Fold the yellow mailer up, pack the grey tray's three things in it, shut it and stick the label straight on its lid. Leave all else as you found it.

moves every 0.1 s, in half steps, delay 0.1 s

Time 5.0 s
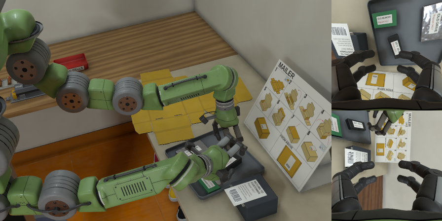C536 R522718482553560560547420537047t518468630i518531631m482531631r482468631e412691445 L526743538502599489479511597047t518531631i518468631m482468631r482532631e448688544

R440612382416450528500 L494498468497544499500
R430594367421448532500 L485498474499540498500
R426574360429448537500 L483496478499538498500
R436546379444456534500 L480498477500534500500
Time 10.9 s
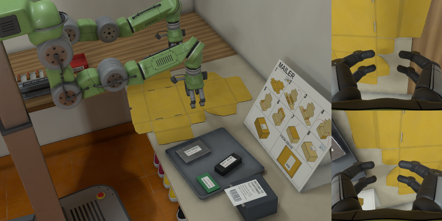C536 R502750619498599512483488598047t518468630i518531631m482531631r482468631e429693587 L486750707502599488483512598047t518531631i518468631m482468631r482532631e412696688

hold
hold
R501538504 L500538500
R503576508 L503576501
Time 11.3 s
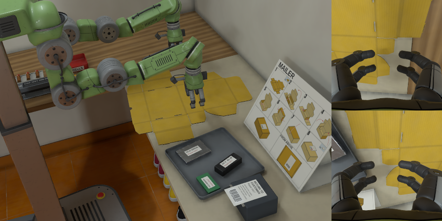C536 R501750618498599512483488598047t518468630i518531631m482531631r482468631e429693587 L486750707502599488483512598047t518531631i518468631m482468631r482532631e412696688

R502594511 L503594501
R503590512 L504590499
R502580511499498498500 L502580499
R499566506 L500566500501498497500
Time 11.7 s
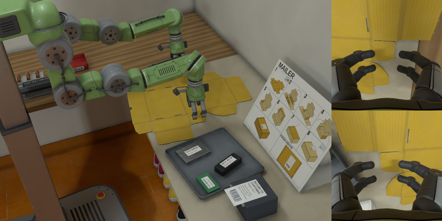C536 R502770621497599512483488598047t518468630i518531631m482531631r482468631e431702588 L487770707501599487483513598047t518531631i518468631m482468631r482532631e414698688

R499548503 L497548499
R498532501 L496530498
R497514507 L500514493
R493504512 L500504486
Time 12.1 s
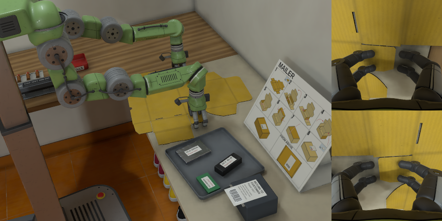C536 R503779622498599511482488598047t518469630i518531631m482531631r482469630e432704589 L487779708502599488482513598047t518531630i518468631m482468631r482531630e416697689

R494504516r500499501 L498504482
R495504515t500500501 L498504482t500501501
R497504509
R496504505t500500501 L496502491r500500501
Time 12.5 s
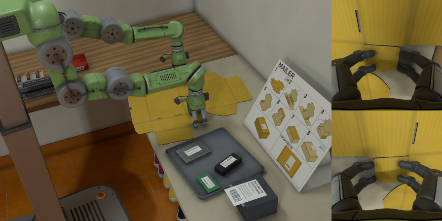C536 R502779624498599511482489598048t518467630i518531631m482531631r482468630e432704590 L488779705503599489482512598049t518533630i518468631m482468631r482532630e416697687

R495500503t500501501 L496498493t500499501
R495494503r500501501 L496492493t500498501
R497486502 L496486493t500497500r500498500
R495480503t500503500 L496480493
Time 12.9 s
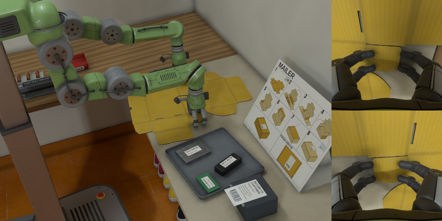C536 R502778624498599511482489598049t518466631i518531631m482531631r482467631e432704590 L488778705502599488482512598050t518534632i518468631m482468631r482533631e415699687

R494472506r500502500 L497470492t500496499r500497500
R494466509t500504499 L497464488
R495460515t500504498r500503499 L498462482t500495498r500497499
R494460520t500505498 L499462477
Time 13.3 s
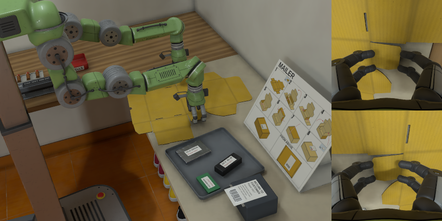C536 R502773625498599511482489598050t518466632i518531631m482531631r482467632e431701590 L488772704503599488482512598050t518534632i518468631m482468631r482533632e413700686

R494462528t500505498r500504499 L502462470
R493464533t500506498 L503466465t500495498r500497499
R492470539 L504472462
R491478542503500501500r500503500 L504480459
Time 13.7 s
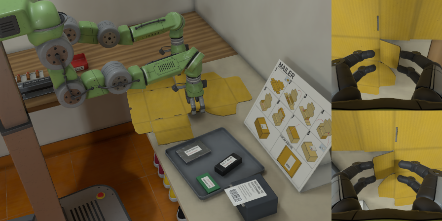C536 R501765629498599511482489598049t518467631i518531631m482531631r482468630e431698592 L489765699503599489482512598048t518533630i518468631m482468631r482531630e413700684

R491494544509500503500t500504500 L505494456493500500500t500496500
R489508545515500505500 L505508453484500498500t500497501r500500501
R491524544520500506500r500499502 L505522456477500498500t500498502r500502502
R491538542523500506500t500499503r500497503 L505536456475500498500t500501503
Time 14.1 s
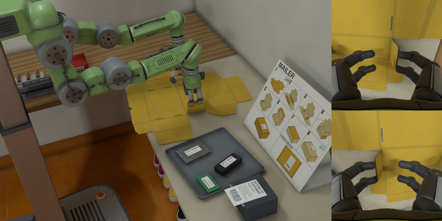C536 R500761639498598518482482597043t518473627i518531631m482531631r482474627e432696595 L491761690505598483482518597043t518527627i518468631m482468631r482526627e414698681

R492550536526500507500t500495506r500493506 L504548462473500499500t500504505r500508505
R494556530527500509500t500493506r500490506 L503556465470500498500t500508507r500511507
R499530532529502505500t500496502r500496501 L509530470470500494500t500504503r500503501
R489524527528500503500t500497501r500499499 L499526469472500494500t500503501
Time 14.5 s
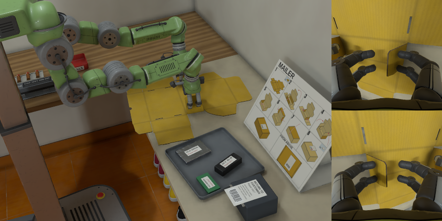C536 R499770648493594535483465592046t518470632i518532631m482532631r482468632e433701593 L493769682506593465483536592046t518531632i518468631m482468631r482533632e415699683

R486524519520500501500 L495522474482500495500
R489524512 L495522482
R495516508t500499500 L496516491t500501500
R498504501497500499500 L497502499503500501500
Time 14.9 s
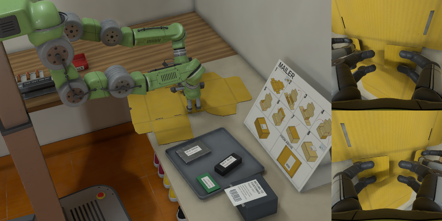C536 R497774651492589545484455588049t518467632i518531631m482531631r482468631e433704593 L493774677508589455484545588049t519533632i518468631m482468631r482532631e417697684

R501474487489500498500 L494472513511500502500
R504438473479500497500t500502500i500497500m500497500r500503500 L491436527521500503500t500497500i500503500m500503500r500498500
R505416461472500494500t500509499i500492500m500492500r500508500 L489416538528500503500t500491499i500508500m500508500r500492500e488506489
R504420455470500494500t500502500i500498500m500498500r500502500 L487420542532500505500t500499500i500502500m500502500r500498500
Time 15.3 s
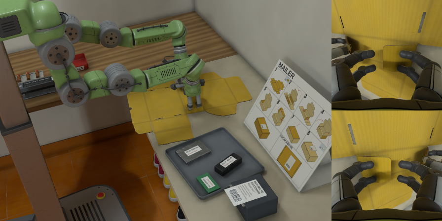C536 R498766648494593535483464592047t518468632i518530631m482530631r482469631e431699593 L493766682507593465483536592046t518532632i518469631m482469631r482531631e413700682

R504448459468500495500t500503498i500494498m500494498r500506498 L490446540533500507500t500495497i500508497m500508497r500492497
R509474466466500496500t500504497i500492497m500492497r500508497e514482522 L494474535533500507500t500487493i500520490m500520490r500480490
R511492466463500495500t500505499i500495500m500495500r500505500e515500523 L497494535533500507500t500494499i500504500m500504500r500495500e509494492
R511498466466500496500i500497501m500497501r500503501 L499498534530500506500i500501503m500501503r500499503
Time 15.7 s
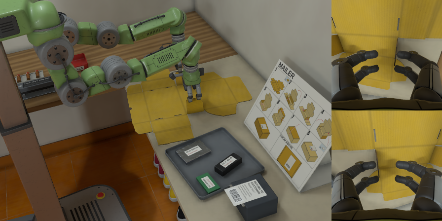C536 R500757639498599513482487598033t518474629i518522629m482522629r482477629e433695596 L491757690503599488482513598022t518521628i518483626m482483626r482517626e414699679

R506498480479500497500t500503501 L498496523521500503500t500502503r500506505
Lt500499499i500507498m500507498r500493498
R495498496499500498500t500504498i500492497m500492497r500508497 Lt500489494i500518490m500518490r500482490
R496498498t500511495i500481491m500481491r500519491 Lt500500501i500498501m500498501r500502501
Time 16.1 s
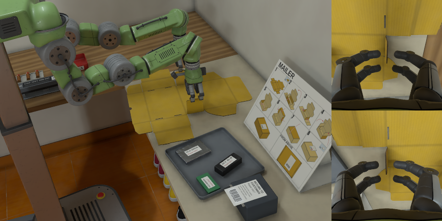C536 R502757635499600500482500598028t518478630i518521630m482521630r482479630e433695598 L491757695500600500482500598021t518521629i518483629m482483629r482517629e415699678

Rt500502500i500498500m500498500r500502500
Rt500498502i500506503m500506503r500494503 Li500488506m500488506
R498502501 L498502501
R497520499 L497520499
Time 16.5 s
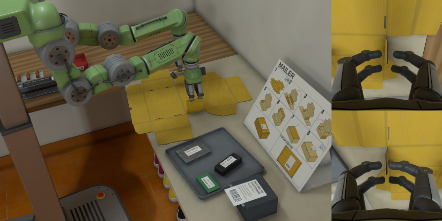C536 R502757635500600500482500598020t518481630i518517629m482517629r482483629e433695598 L491757695500600500482500598024t518521631i518480630m482480630r482520631e415699678

R497538499i500503501m500503501 L494538499
R497550499 L494550499501500502500
R498546501 L496546498
R497528499 L496528498
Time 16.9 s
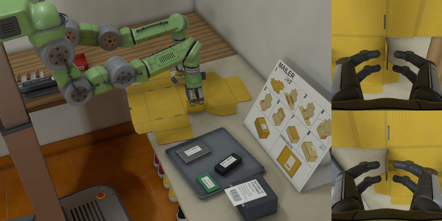C536 R501766635500600500482500598026t518479630i518521630m482521630r482480630e434699598 L491766695499600500482500598026t518521631i518479631m482479631r482521631e415700678

R497508499
L496498501
Rt500504500i500497500m500497500r500502500 Lt500496500i500503500m500503500r500497500
Rt500506500i500495500m500495500r500505500 Lt500494500i500505500m500505500r500495500
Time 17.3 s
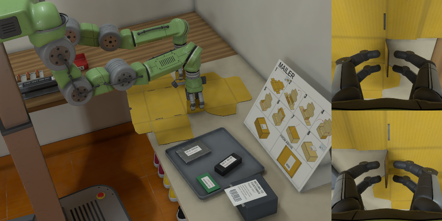C536 R501768635500600500482500598026t518479630i518521631m482521631r482479630e433700598 L491768695500600500482500598026t518521631i518479631m482479631r482521631e415701678

Lr500495500
Rt500504500i500495500m500495500r500505500 Lt500496500i500505500m500505500r500495500
Ri500495500m500495500r500505500 Li500505500m500505500r500495500
Rt500502500i500495500m500495500r500505500 Lt500498500i500505500m500505500r500495500
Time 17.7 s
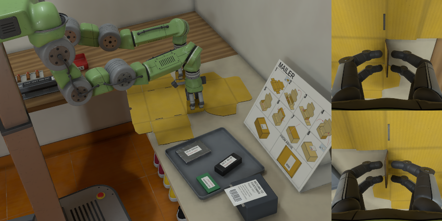C536 R502768635500600500482500598014t518485631i518515631m482515631r482485630e433700598 L491768695500600500482500598014t518515631i518485631m482485631r482516631e415701678

Rt500503500i500495500m500495500r500505500 Lt500497500i500505500m500505500r500495500
Rt500503500i500495500m500495500r500505500 Lt500496500i500505500m500505500r500495500
Rt500504500i500495500m500495500r500505500 Lt500496500i500505500m500505500r500495500
Rt500504500i500495500m500495500r500505500 Lt500496500i500505500m500505500r500495500
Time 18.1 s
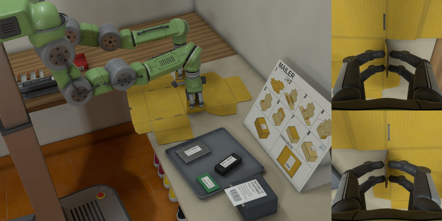C536 R501768635500600500482500598005t518488631i518510631m482510631r482490630e433700598 L491768695500600500482500598005t518511631i518490631m482490631r482510631e415701678

Rt500504500i500495500m500495500r500502500 Lt500496500i500505500m500505500r500495500
Rt500504500i500500499m500500499r500499500 Lt500496500i500500499m500500499r500500499
Rt500501499i500497498m500497498r500504498 Lt500499498i500503498m500503498r500496497
Rt500503496i500493495m500493495r500508495 Lt500497496i500507495m500507495r500492494
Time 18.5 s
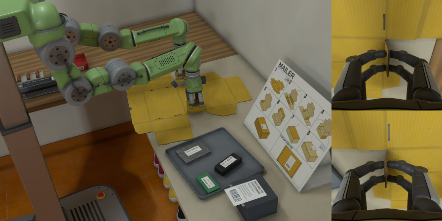C536 R501768635500600500482500598000t518492631i518508631m482508631r482491631e433700598 L491768695500600500482500598000t518508632i518492631m482492631r482509632e415701678

Rt500505495i500489493m500489493r500512493 Lt500495495i500511493m500512493r500489493
hold
R499498503500498500500t500505497i500490494 L497498502500498500500r500489494
R506498520500494500500 L495498518500494500500i500510494
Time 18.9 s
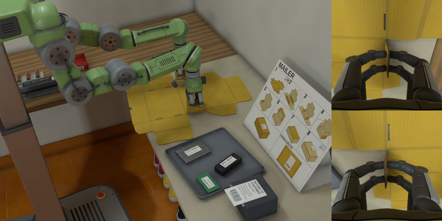C536 R502768635500600500482500598000t518492630i518507630m482507630r482492630e434700598 L491768695500600500482500598000t518508630i518493630m482493630r482508630e415701678

R513498539500490500500 L492498536500490500500
R517498548499488498500 L493498545500488500500t500495497
R517498551499488498500 L493498548500488500500
R516498550500488500500 L492496546500490500500
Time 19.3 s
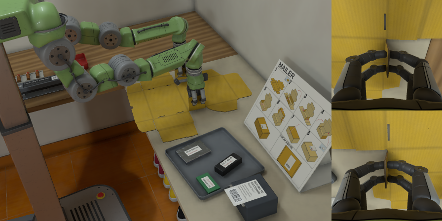C536 R505768643500600500475500597000t518492630i518507630m482507630r482492630e439696605 L490768702500600500475500597000t518508630i518493630m482493630r482508630e416699682

R515498545500488500500t500503498i500492496m500492496r500508496 L492496543502490499500t500496498i500508496m500508496r500492496
R509498528t500501500i500497499m500497499r500503499 L495496525t500499500i500503499m500503499r500497499
R501498509t500499500i500501500m500501500r500499500 L495498508t500501500i500499500m500499500r500501500
Rt500499500 Lt500501500
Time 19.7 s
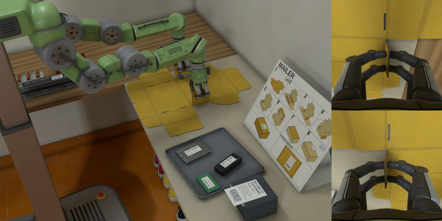C536 R508768651499600500470500595000t518492630i518507630m482507630r482492631e444693610 L489768709500600500470500595000t518509630i518493631m482493631r482508631e416697685

Rt500498500i500502500m500502500r500498500e500514500 L495498496t500502499i500498499m500498499r500502499e504492499
Rt500497500i500502500m500503500r500498500 Lt500503499i500497499m500497499r500502499e506490501
Rt500495500i500506500m500507500r500494500 Lt500506500i500493500m500493500r500506500
Rm500506500 L497498499500498500500t500504500r500505500
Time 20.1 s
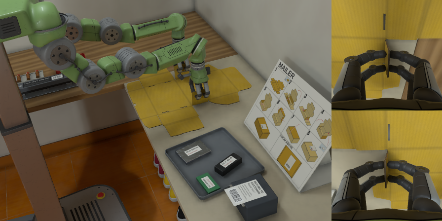C536 R508768651500600500469500595005t518489630i518509631m482510630r482490631e443695609 L489768709500600500470500595005t518511630i518491630m482490630r482510630e416697685

L496498498
L496496498500500500500
R499494498t500498500i500502500m500502500r500498500 L496494498t500502501i500498500m500498500r500502500
R499476498t500493500i500507500m500507500r500493500 L496476498t500507501i500493500m500493500r500507500
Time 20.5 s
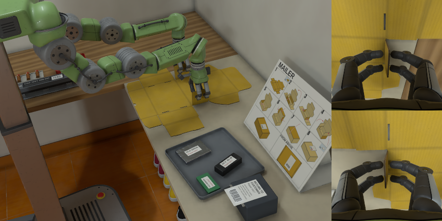C536 R508768651500600500469500595013t518486630i518514631m482515631r482485631e443695609 L489768709500600500469500595014t518515630i518485631m482485631r482515631e416697685

R496458498t500487502i500513500m500512500r500488500 L496458498t500513502i500487500m500488500r500513500
R494448494t500485500i500516500m500515500r500485500 L494448499t500515502i500485500m500485500r500515500
R491450489t500489500 L486448504t500511501e497498502
R484458468503500501500 L468458516497500499500e480516510
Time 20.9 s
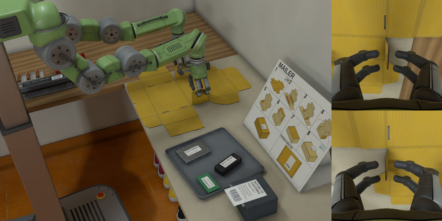C536 R508761651500600500469500595035t518474631i518525631m482525631r482475631e442693609 L489761709500600500469500595036t518526632i518475631m482475631r482525631e415696685

R472470446506500501500 L446470528494500499500
R465480432507500503500 L432480535494500499500
R462488427505500504500 L426486536494500499500t500500499
R464490426505500504500e462528453 L425490539493500500500
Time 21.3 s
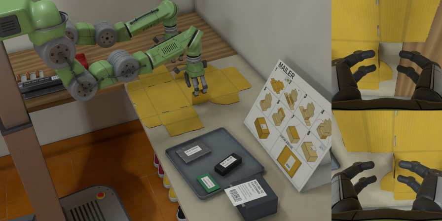C536 R502754640499600504470496595048t518468631i518532631m482531631r482468631e433695598 L478754715501600497469503595048t518532632i518469631m482468631r482531631e404704688

R464492426507500503500 L428490540493500500500
R464492426507500503500 L428490540493500500500
R463492424505500504500 L427492538493500500500
R463492424505500504500 L427490538494500499500
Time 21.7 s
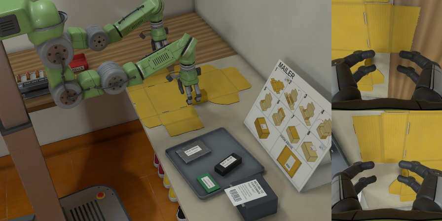C536 R495752624498600509470491595048t518468631i518532631m482531631r482468631e424699588 L463752724503600492469509595047t518532631i518469631m482468631r482531631e394707691

R466492429505500504500 L430490536494500499500
R478494455 L455494522
R492498484
hold
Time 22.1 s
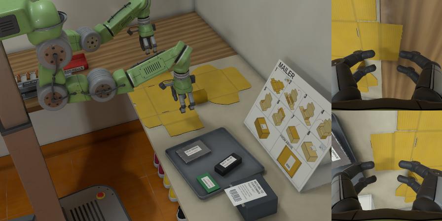C536 R489751613497599512470488595048t518468631i518532631m482531631r482468631e418700583 L451751729504599489470512594047t518532631i518469631m482468631r482531631e388708693

hold
hold
hold
R495498496
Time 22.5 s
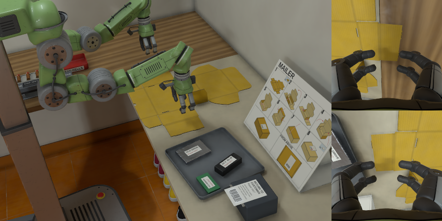C536 R489751613496599511470488595048t518468631i518532631m482531631r482468631e418700583 L452751730503599489469512595047t518532631i518469631m482468631r482531631e388708693

hold
R499498498
hold
hold
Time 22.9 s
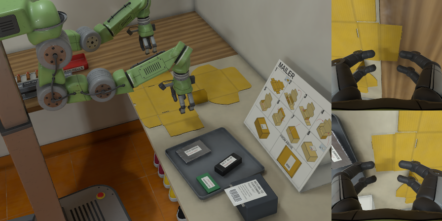C536 R489751612496599511470488595048t518468631i518532631m482531631r482468631e418700583 L451751729503599489470512595047t518532631i518469631m482468631r482531631e388708693

hold
R499536491 L496534505
R500574486 L494572513
R502590484502500499500 L494590516499500498500
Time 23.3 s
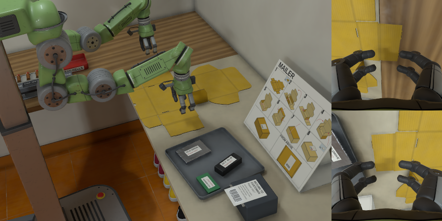C536 R489756611496599511470488595048t518468631i518532631m482531631r482468631e418704582 L451756730503599488469512594047t518532631i518469631m482468631r482531631e388711693

R505586485 L495586515
R501578487 L493578512
R498564489 L494564509
R497546492e499528498 L496546505e499510503
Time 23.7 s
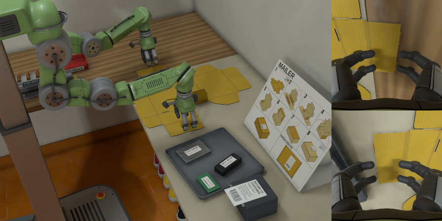C536 R490774609496599512470487594048t518468631i518532631m482531631r482468631e418711581 L451774733503599488470513594047t518532631i518469631m482468631r482531631e387717694

R498530497e500516500 L497530499e500514500
R496514505e501510502 L500514493e499510498
R493506512 L503504486e501506494
R493504514 L504502483e501504494
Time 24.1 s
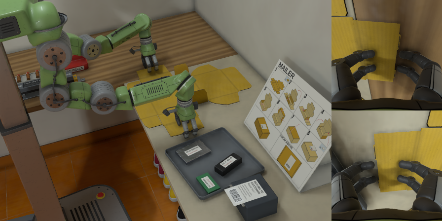C536 R490779609497599512470488595048t518468630i518532631m482531631r482469630e417713581 L451779733504599488470512594047t518532631i518469631m482468631r482531630e387718693

R493504514 L504502483
R495504510t500500501 Lt500499500
R495504508r500501501 Lr500499500
R495500508t500503501 L500498493r500498500
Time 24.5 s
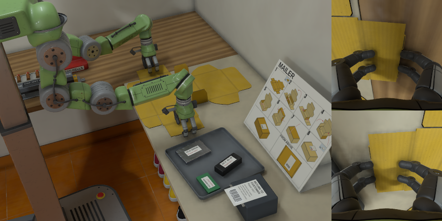C536 R489779610497599511470489595050t518466630i518532631m482531631r482466630e417713582 L451779732504599489470512595050t518534631i518469631m482468631r482534631e387719693

R496494505 L500492493t500496500
R496488505t500504500r500503500 L500486493t500495499r500497500
R496484505t500505499r500504500 L500482493r500496499
R494478506t500506498r500505499 L500478493t500494498
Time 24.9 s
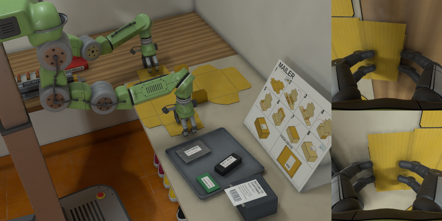C536 R489778611496599511470488595051t518465632i518532631m482531631r482465632e417713582 L451778731504599489470512594050t518535632i518469631m482468631r482534631e387719693

R494472509t500507498 L501474490t500493498
R493470512r500506499 L503470486r500495499
R494468516t500508497r500506498 L504468481t500492497
R491468520r500506498 L506468477r500495499
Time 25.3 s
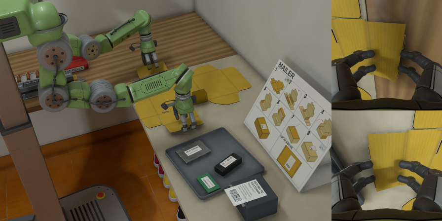C536 R489772612497599511470488595051t518465632i518532631m482531631r482466632e417710582 L451771730504599489470512595050t518534631i518469631m482468631r482533631e387717692

R490470525t500508497r500507498 L509472473
R488474529t500508498 L509474470t500492498r500495499
R489476534t500508499 L509478466t500492499
R488482536 L510484465r500496500
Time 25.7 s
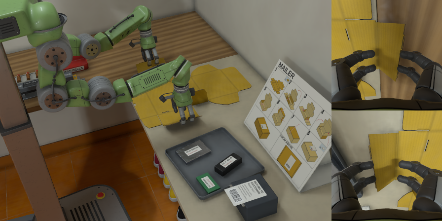C536 R488765616497599511470489595049t518467630i518532631m482531631r482468630e417707584 L453764726504599489470511595048t518532630i518469631m482468631r482531630e387715690

R485490539t500507500 L511490462496500501500
R484504541507500503500 L512504459493500500500t500495501
R483518544508500505500t500504502r500501501 L512518456490500499500r500501502
R486522538508500505500t500501503r500498503 L513520461492500498500t500498503r500503503
